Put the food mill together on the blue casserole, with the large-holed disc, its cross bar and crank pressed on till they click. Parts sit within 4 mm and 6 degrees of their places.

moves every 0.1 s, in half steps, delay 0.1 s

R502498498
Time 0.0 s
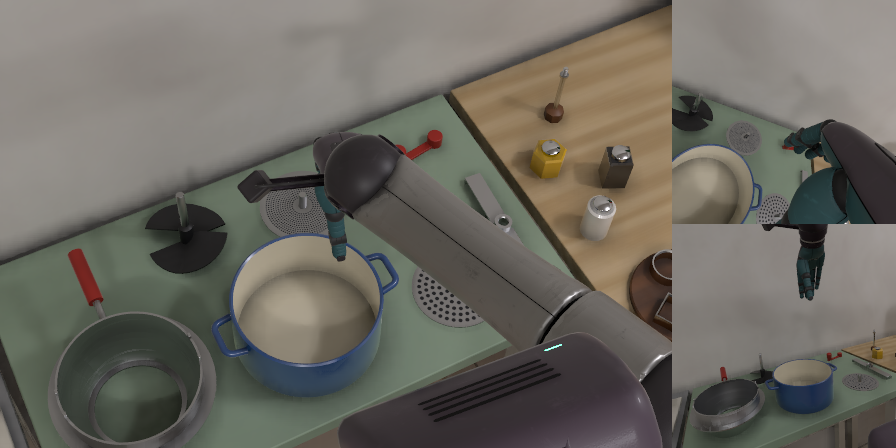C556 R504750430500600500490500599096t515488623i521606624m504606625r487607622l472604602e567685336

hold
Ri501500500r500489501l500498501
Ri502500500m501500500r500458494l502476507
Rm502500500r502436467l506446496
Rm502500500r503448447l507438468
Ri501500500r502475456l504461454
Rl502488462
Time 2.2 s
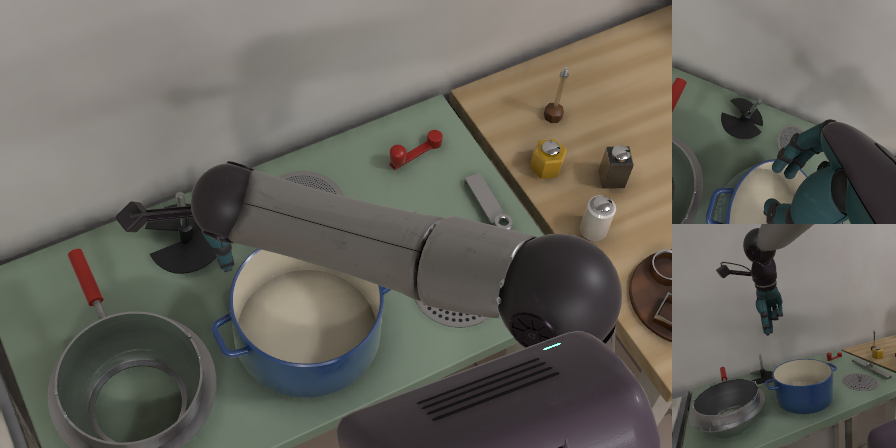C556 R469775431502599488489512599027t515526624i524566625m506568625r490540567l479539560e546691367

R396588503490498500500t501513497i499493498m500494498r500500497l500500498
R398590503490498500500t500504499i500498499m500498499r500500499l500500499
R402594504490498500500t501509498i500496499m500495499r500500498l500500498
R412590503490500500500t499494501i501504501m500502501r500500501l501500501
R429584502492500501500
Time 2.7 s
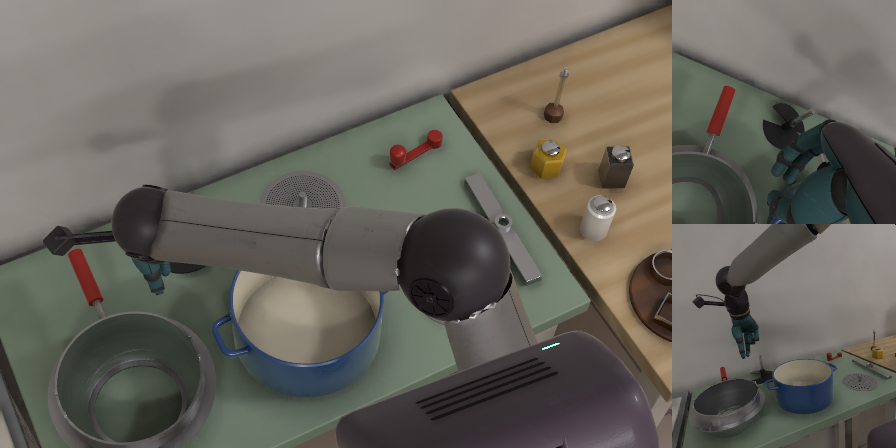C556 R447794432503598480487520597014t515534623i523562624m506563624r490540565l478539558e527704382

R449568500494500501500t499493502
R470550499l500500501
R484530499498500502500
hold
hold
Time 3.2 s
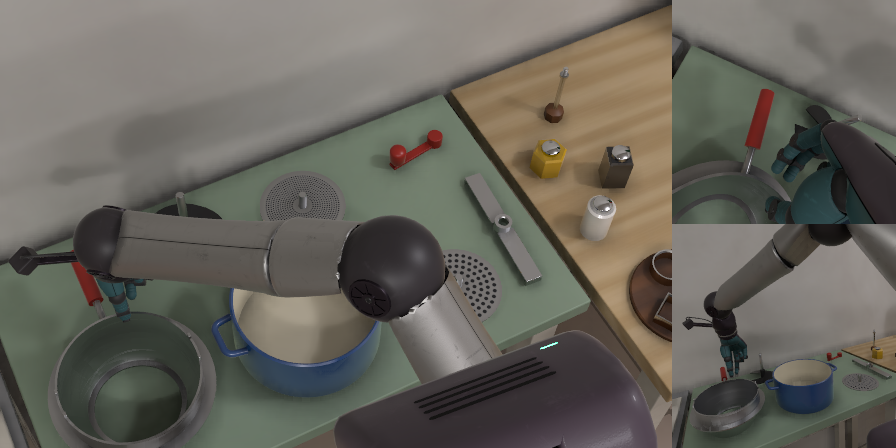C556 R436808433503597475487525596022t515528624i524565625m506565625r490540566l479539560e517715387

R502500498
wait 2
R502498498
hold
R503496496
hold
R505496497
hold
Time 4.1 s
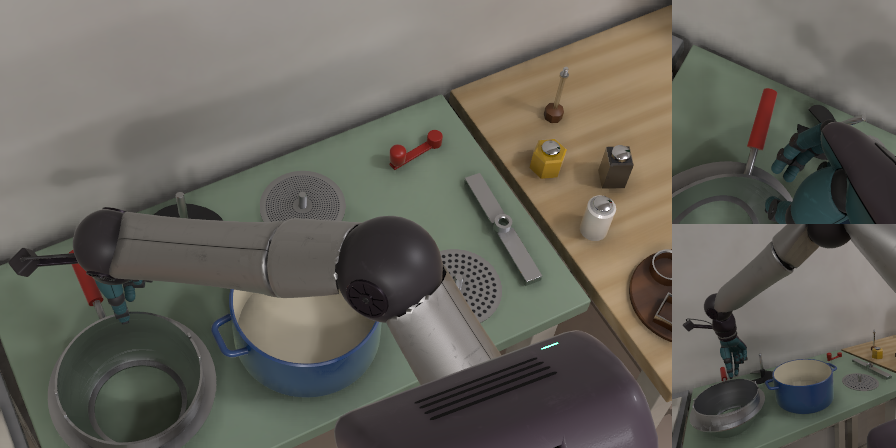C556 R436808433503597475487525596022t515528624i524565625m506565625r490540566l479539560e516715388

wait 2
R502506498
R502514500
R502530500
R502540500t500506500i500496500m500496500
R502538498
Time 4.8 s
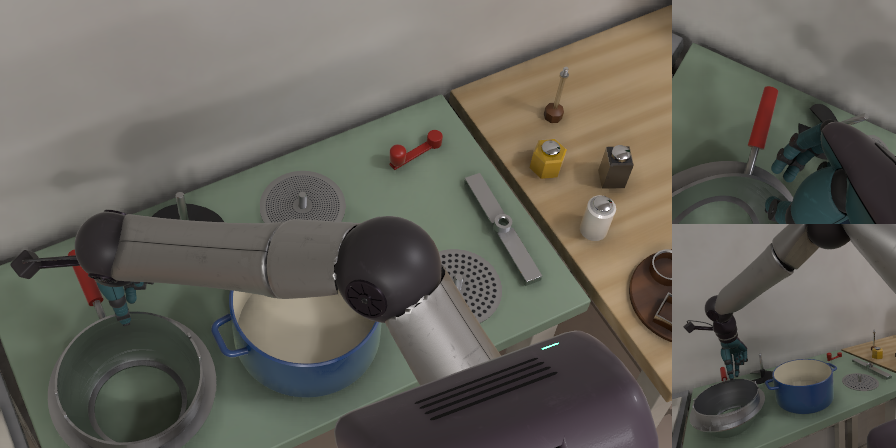C556 R436812433503597475487525596022t515528624i524565625m506565625r490540566l479539560e515717388

R502530498t500506500m500496500
Rt500505500i500496500m500496500
Rt500505500i500496500m500496500
Rt500505500i500496500m500496500
Rt500505500i500496500m500495500
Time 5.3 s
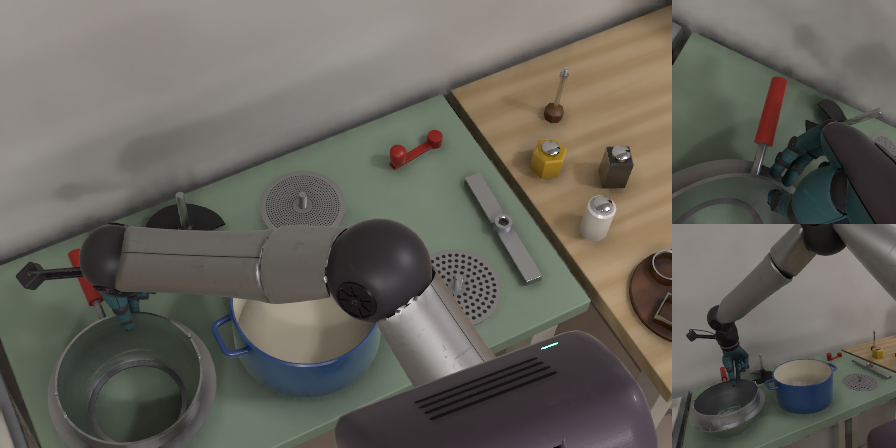C556 R436817433503597475487525596008t515536625i524559625m506559625r490540566l479539560e514718389

Rt500505500i500496500m500496500
Rt500502500i500496500m500495500
Rt500500499i500495500m500496500
Rt501510497i499497499m500497498
Rt503527488i497490495m499490493r500500498l500500498
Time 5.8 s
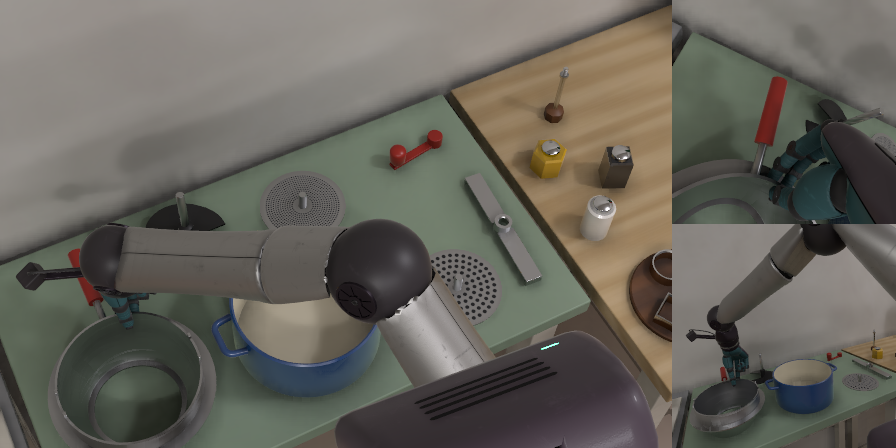C556 R436817433503597475487525596000t515539625i524554626m506553626r490540566l479539560e514718389

Rt506541477i495484491m499483489r500500497l501500497
R502492498t507543473i495481490m499481488
R502484498m499480488r500500497l501501497e505500505
R500464498500496500500r500500497
R496442497500490500500m499480487l500500498
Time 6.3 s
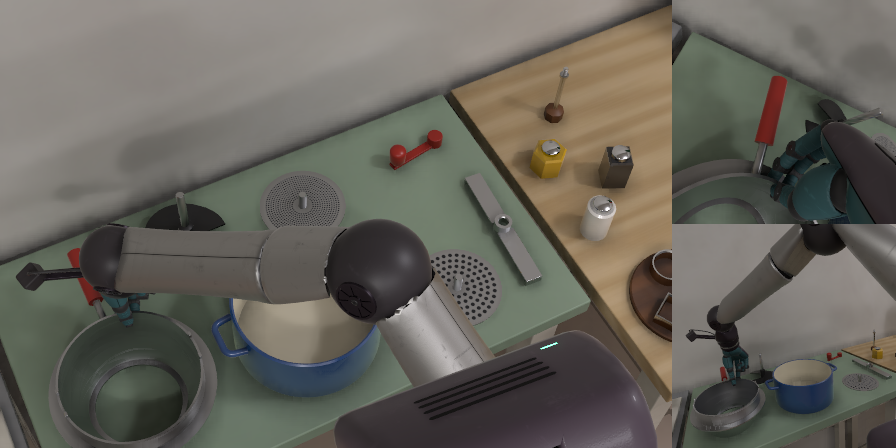C556 R436816433503597475487525596000t515542624i524553625m505553625r490540563l479539557e514718389

R492420497500480500500i495481490r500500497l500500498
R487406496498468500500
R485394495498460500500t506542473r500501497l500501498
R485388495498454500500
R490386496498452500500
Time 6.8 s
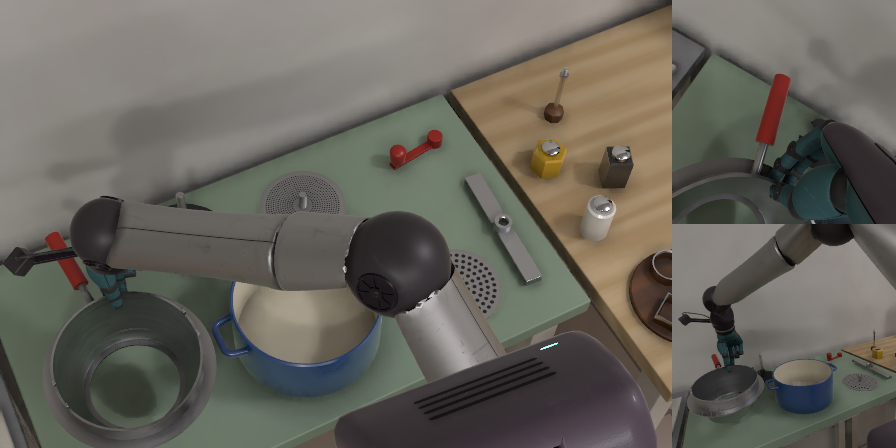C556 R434801432507597476472525593000t515542624i523553625m506554625r490540559l479540553e519714388

R498386498498452500500r500501498l500501498
R506386499498452502500
R516388499498452502500
R530394501498452500500r499502499e546484514
R546400504498452500500
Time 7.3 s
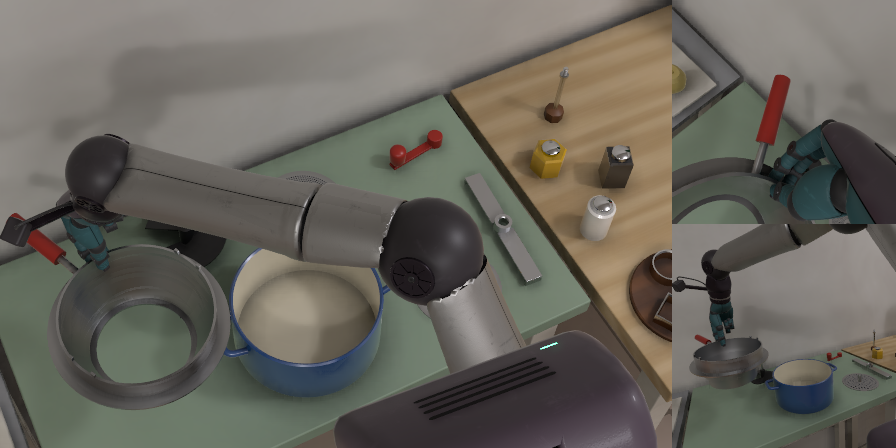C556 R434778432514597480442525578000t515542624i523553625m506554625r490542556l478541551e526709389

R561412508498452500500
R577426511498452500500
R589448511498452500500t505541474
R599470513498454500500
R603494513498454500500
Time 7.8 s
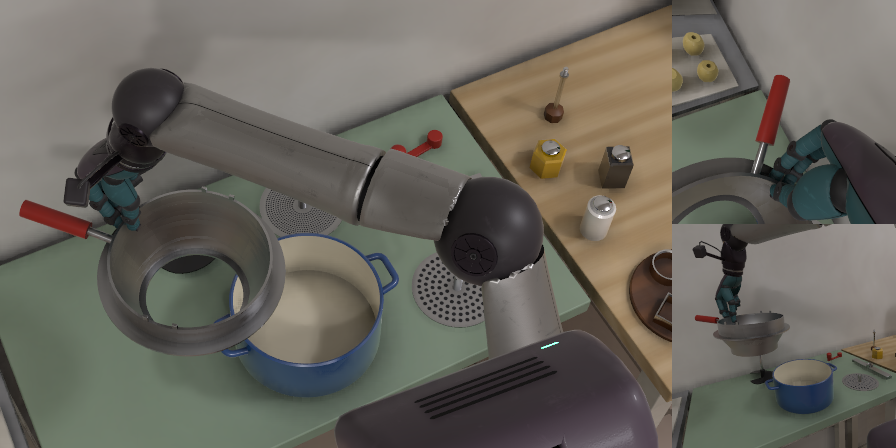C556 R446762435520597486419525554000t515542624i523553625m506553625r489543556l478542551e540704391

R603516513500452500500
R597536512500452498500
R589554511500452498500e569510526
R578568509498452498500
R564580507498452500500
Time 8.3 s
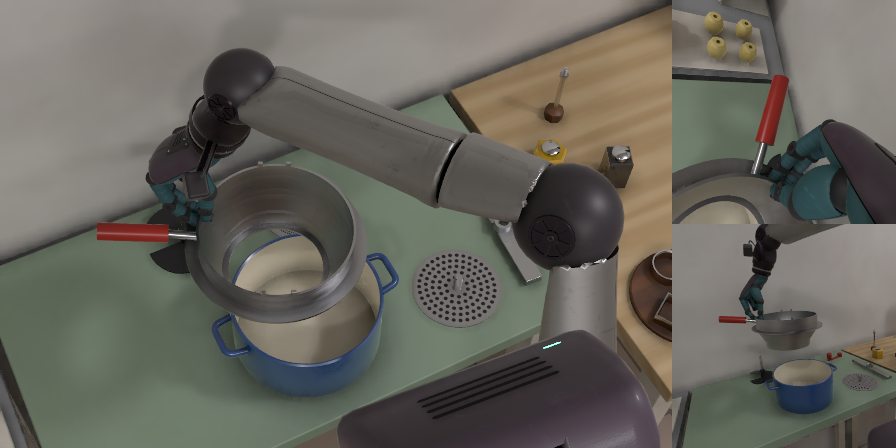C556 R467766438524597495406524524000t515542624i523553625m506553625r489543556l478542551e557702392

R548582504498456500500
R532578501498462498500
R520564499498470498500
R512546498498478498500
R509526497500486498500
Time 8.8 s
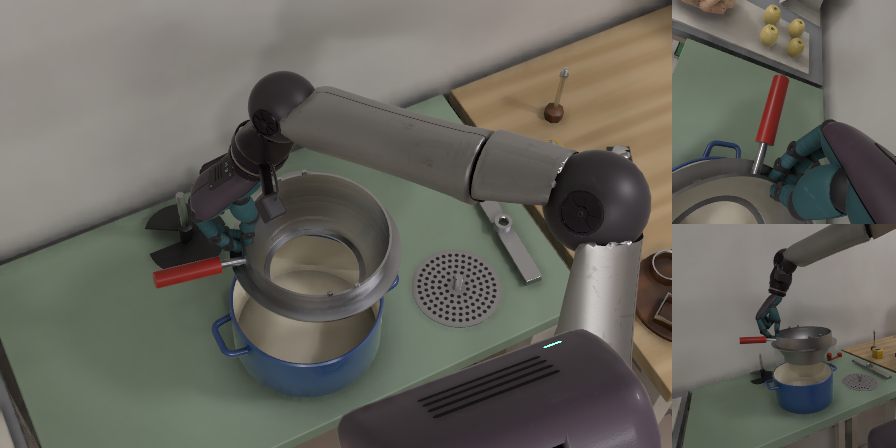C556 R476784440525597501403525493000t515542624i523553625m506554625r489543556l478542551e565709402

R507512497
hold
hold
R502496498
hold
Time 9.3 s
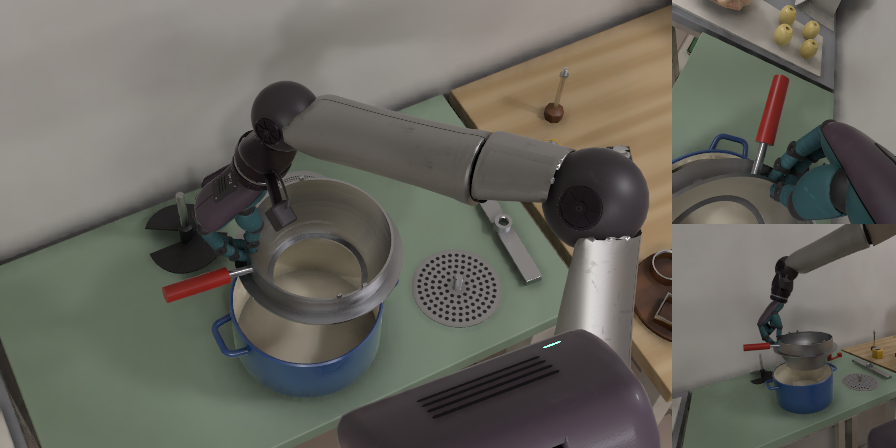C556 R477787440525597503404525488000t515542624i523553625m506554625r489543556l478542551e565710403

hold
R497500493
R492508487502500502500
R482520475503500505500
R475532467503500507500
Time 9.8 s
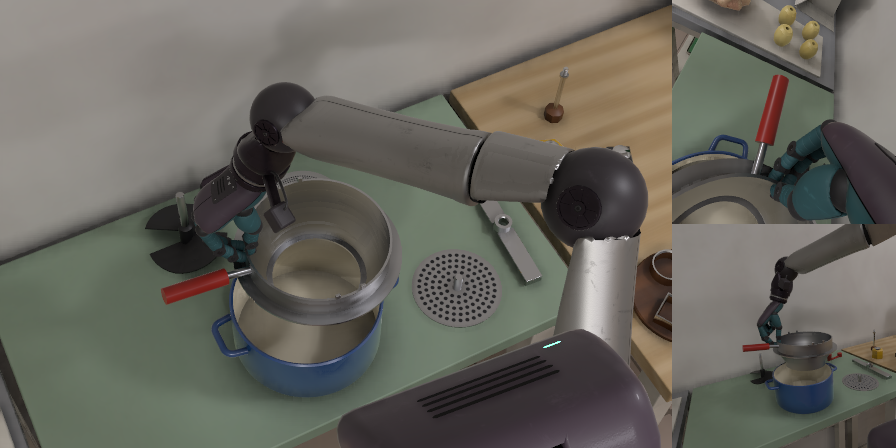C556 R476787439524597503404525489000t515542624i523553625m506554625r489543556l478542551e565710403

R477548468503500507500t504541475i496482491m498479486
R484558475501500506500
R494558485
R501550492
R507538497
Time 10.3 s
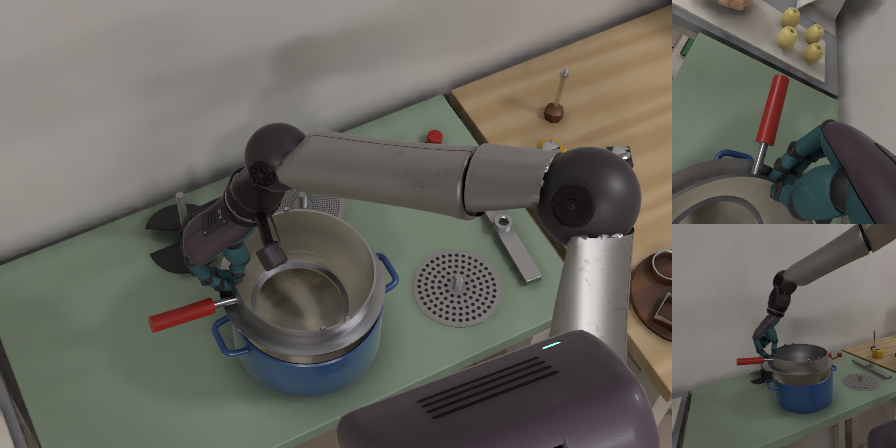C556 R472798434520598504403520489000t515542624i523553625m506554625r489543556l478542551e564711404

R509528497501500496500
R506522499502500490500
R502518498503500484500
R498516498503500484500
R498512498502500486500
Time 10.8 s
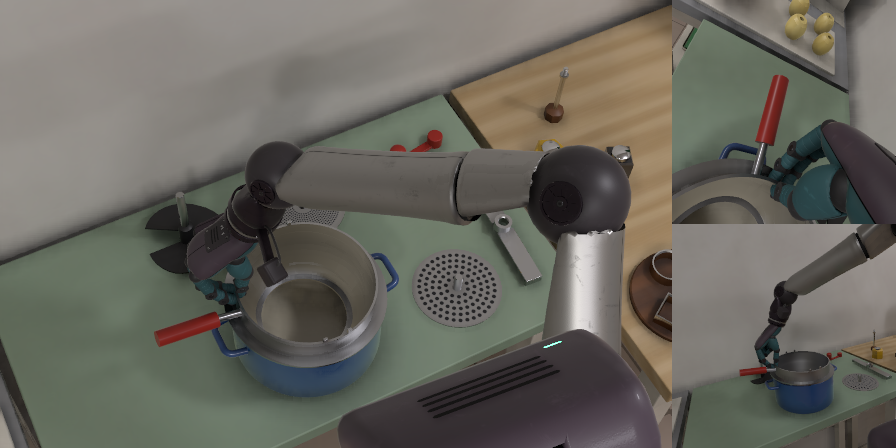C556 R472805434524597505404524489000t515542624i523553625m506554625r489543556l478542551e560713406

R500506498
hold
hold
hold
hold
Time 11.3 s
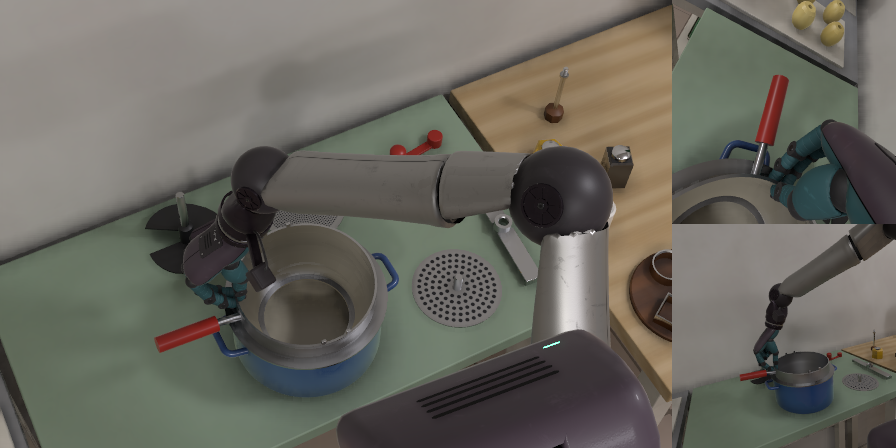C556 R472807434528596505405528489000t515542624i523553625m506554625r489543556l478542551e558713406

R502498498500500500500t502532483i497487494m498483490
Rt500512496i499495498m499494497
Rt500499500i500501500m500501500
Rt500497500i501503500m500503500
Rt500496499i500505500m500506500
Rt500491499i500510500m500510500r500498504l500499504
Rt500491500i501508501m500506501r500499504l500499503
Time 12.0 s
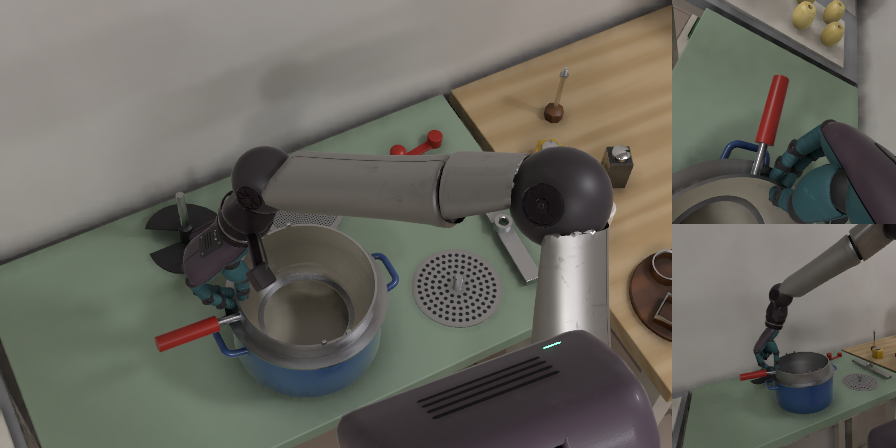C556 R472807434528596505405528489004t515538624i523557625m506558625r489543556l478541551e558713406

Rt500495500i501503500r500498507l501498506
R503492496t500496500i501502500m500502500r500500504l501500503
R503482496r500500504l500500503
R506464499r500500502l500500502
R516444503500502502500m500501500r500500502
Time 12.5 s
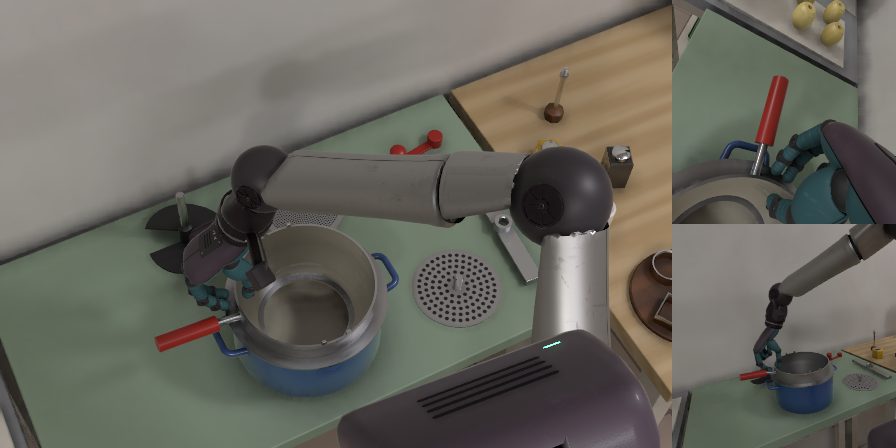C556 R472806434528596505405529489019t515530624i524564625m506564625r490541563l478540557e558713405

R541436509499504506500
R578440517500506510500r500500501l501500501e582474473
R609452525500506512500r500499501
R629468530500508514500
R635482531498508514500r500499501l500499501
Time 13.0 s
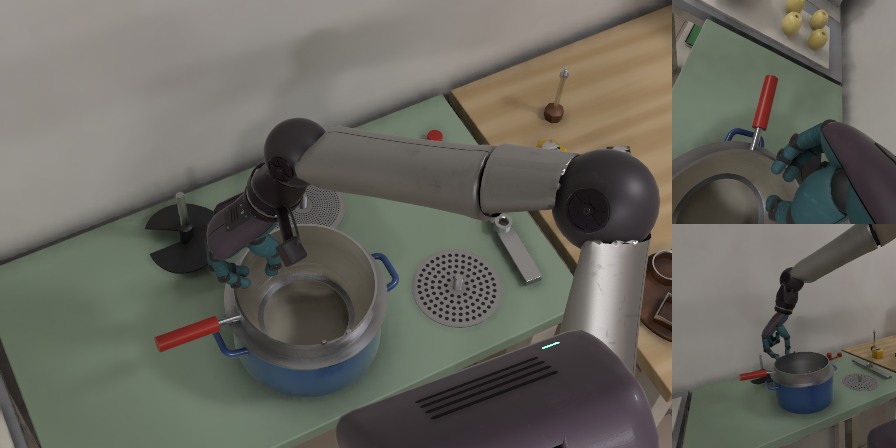C556 R482795437524597505403524492021t515529624i524564625m506565625r490541565l479540559e570708400

R637494531498508514500
R637504531498506514500
R636514533498506514500
R637522531498508514500
R635530531498508514500
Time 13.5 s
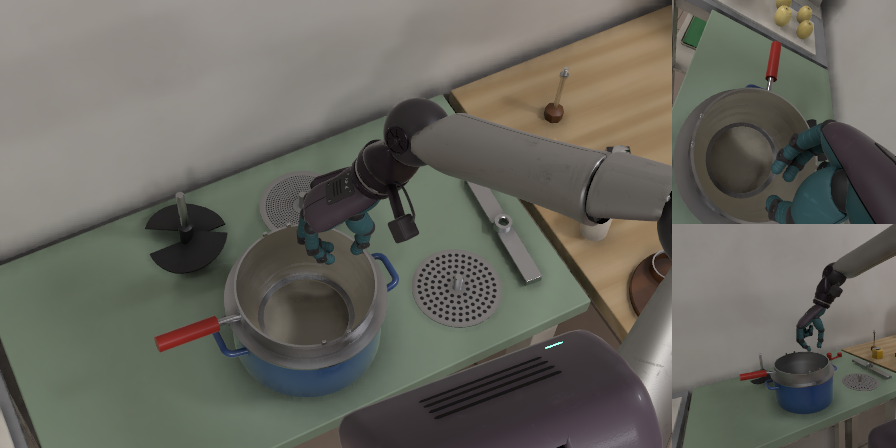C556 R510794444514599503401514497021t515529624i524564625m506565625r490540566l478539560e593708393

R631540530498508514500
R625552529498508514500
R617568526500508514500
R606582524500508514500e584578498
R586590519500506512500
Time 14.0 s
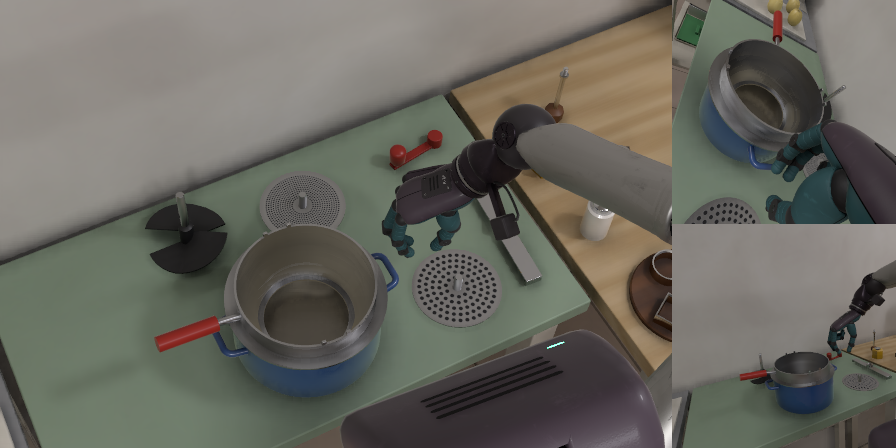C556 R536803451503600501400503503021t515529624i524564625m506565625r490540566l478539560e612717389

R561592512498506510500
R537580506499504508500
R520560501499504506500
R510536500
R504518499
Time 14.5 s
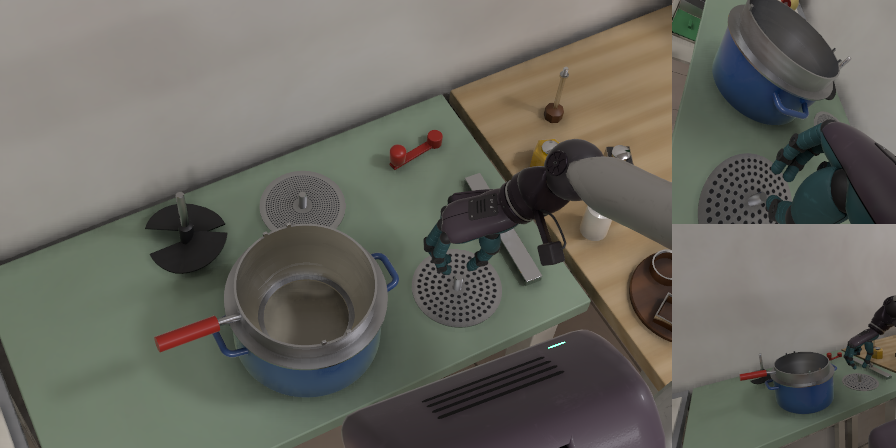C556 R548820454496600500400496506021t515529624i524564625m506565625r490540566l478539560e624731391

hold
hold
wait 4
R498498500
hold
hold
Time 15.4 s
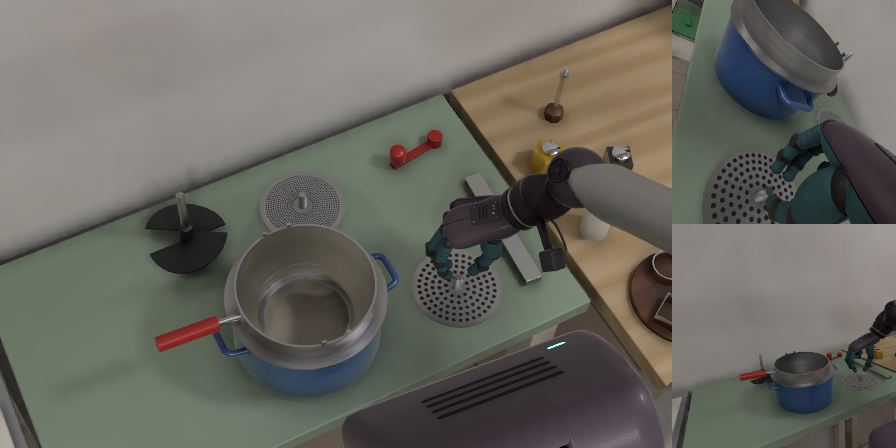C556 R549823454495600500400495507021t515529624i524564625m506565625r490540566l478539560e624733391

hold
R500506498
R502516498
R502530498
R502536498t500503500i500496500m500495500
R500536498
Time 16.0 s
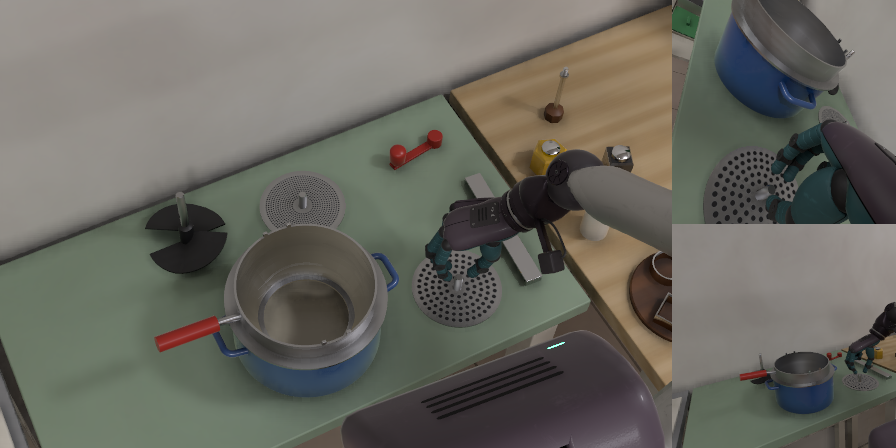C556 R549825454495600500400495507021t515529624i524564625m506565625r490540566l478539560e625734392

R500528498m500495500
R500516498t500503500i500496500m500495500
Ri500496500m500495500
Rt500503500i500496500m500495500
Rt500503500i500496500m500495500
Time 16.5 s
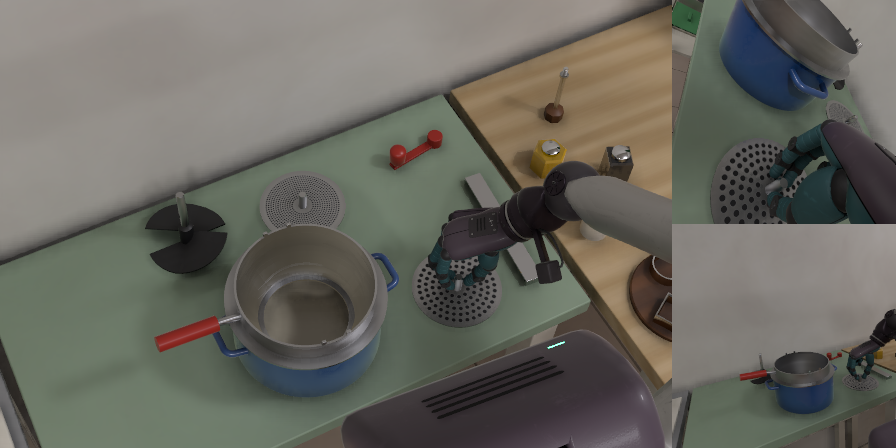C556 R549830454495600500400495507010t515533624i524558625m506557625r490540566l478539560e625737394

Rt500499501i500496501m500501500
hold
Rt501504499i499499499m500497498
Rt501510497i498497498m500493498r500500497l501501498
Rt501508498i499498498m500494498
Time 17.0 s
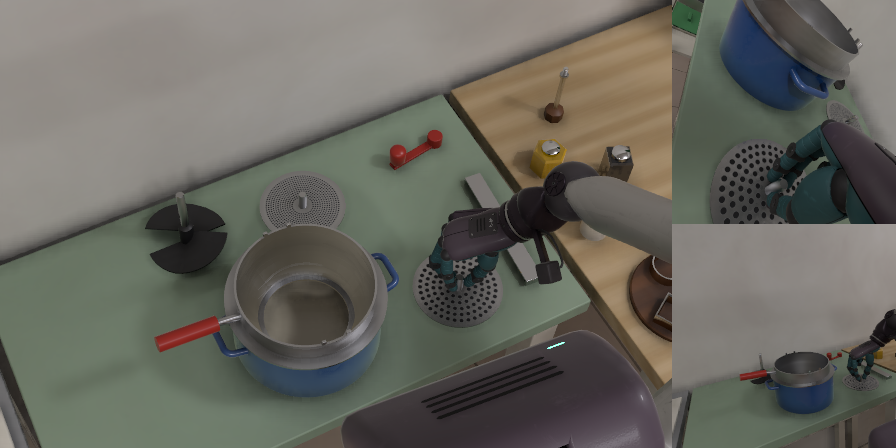C556 R549831454495600500400495507008t515533625i524555626m506556625r490540566l478539560e625737394

Ri499497498l501501497
R500494498t501508497r500500497l501500497
R500484498m499496498
R498466498r500500497l500500498
R494444497t500508498r500501497l500500498
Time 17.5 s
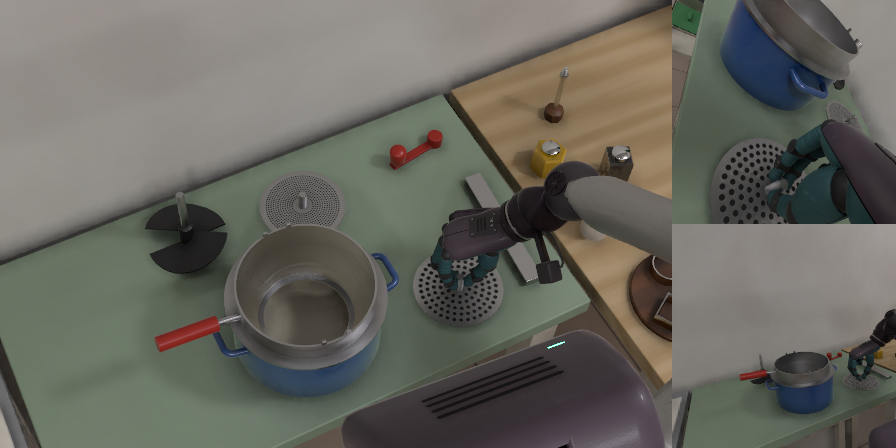C556 R549829454495600500400495507006t515534624i523555625m506554625r490540561l479539555e625736393

R491418494
R483396493t500508498i499496499m500496498r500501497l500501498
R473382489t500509497i499495498m500495498l500501498
R460378485t500511497i499493498r500501498
R442384480t501510497l500501498
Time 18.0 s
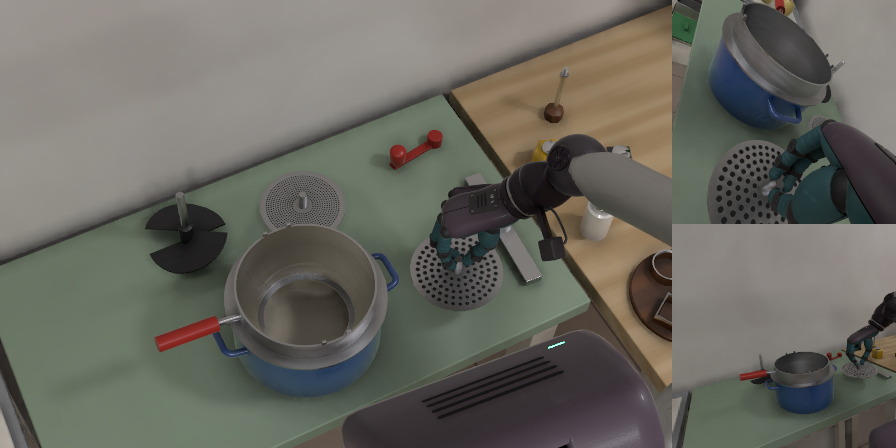C556 R547813453495600500400495507004t514536624i524557625m506552624r490541558l478540553e623727388

R425396475t502510497i498491497r500501499
R408412470i498490497r500501499l500501499
R394430466t503510497r500501499
R385450462
R379470459
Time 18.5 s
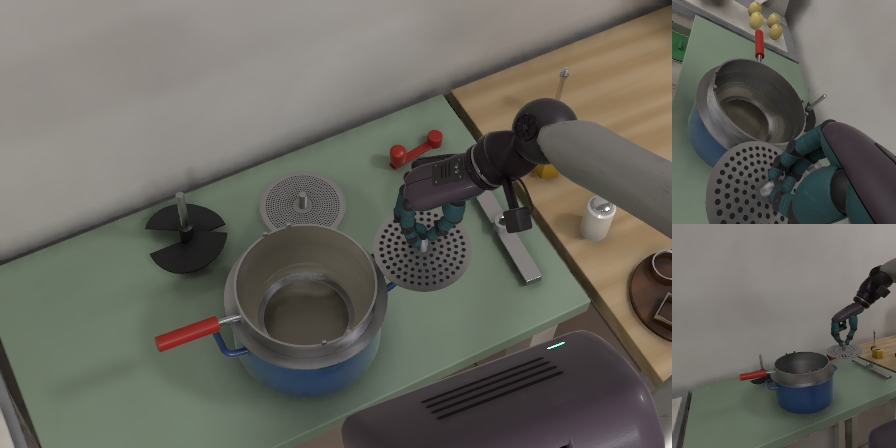C556 R529792448495600500400496507002t513537624i525556626m506550624r490542556l478542551e611713385

R377492459
R377514459
R385536462
R396558464502500502500t504511497i497490496
R421574473
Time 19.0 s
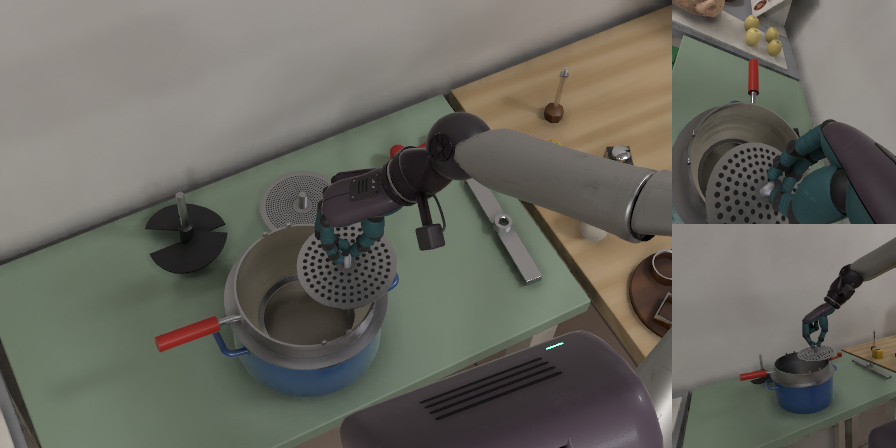C556 R506792441496600499400496507001t513537624i525556626m506550623r490543556l478542551e599709390

R452582482
R479574490
R493556495
R501534496
hold
